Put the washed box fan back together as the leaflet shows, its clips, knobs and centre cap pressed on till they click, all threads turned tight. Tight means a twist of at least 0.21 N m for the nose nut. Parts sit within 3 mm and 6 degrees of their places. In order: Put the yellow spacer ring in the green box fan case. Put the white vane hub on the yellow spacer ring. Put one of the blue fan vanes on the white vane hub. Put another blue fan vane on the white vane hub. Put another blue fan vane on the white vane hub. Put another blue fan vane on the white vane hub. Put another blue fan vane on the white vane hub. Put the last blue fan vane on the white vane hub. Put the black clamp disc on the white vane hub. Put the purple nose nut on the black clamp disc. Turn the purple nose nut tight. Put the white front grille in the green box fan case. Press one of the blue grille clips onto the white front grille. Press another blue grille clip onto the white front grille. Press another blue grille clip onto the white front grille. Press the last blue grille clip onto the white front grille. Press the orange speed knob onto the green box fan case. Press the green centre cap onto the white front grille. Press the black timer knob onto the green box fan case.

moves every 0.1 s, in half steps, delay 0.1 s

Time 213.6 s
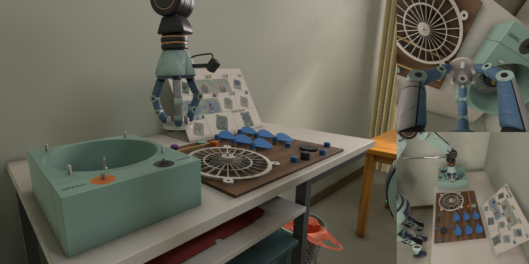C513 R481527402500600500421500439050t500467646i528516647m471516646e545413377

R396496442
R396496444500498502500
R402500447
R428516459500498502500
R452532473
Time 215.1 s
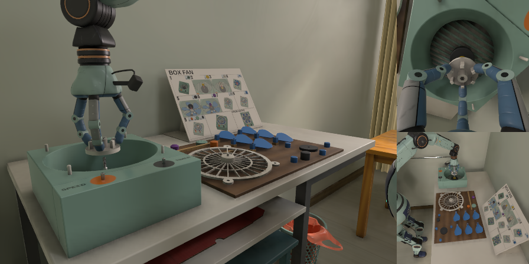C513 R450537384500600499423499437050t500466646i529515646m471516646e526436370

R500512500
R500510500
R500510500
hold
hold
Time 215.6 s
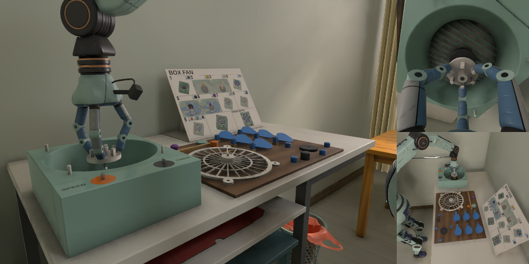C513 R450540384500600500422500437050t500466646i528516646m470516646e526437370

hold
R500510500
R500520500
R500522500
R500520500
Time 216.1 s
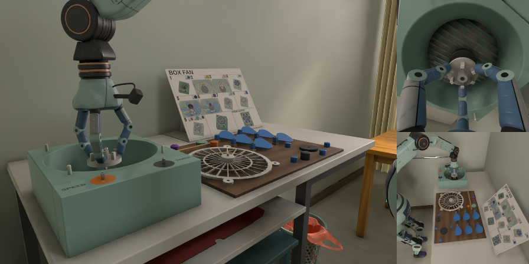C513 R450543384500600500422500437050t500466646i528516646m470516646e525439370

R500512500
hold
hold
R500510500
R500520500
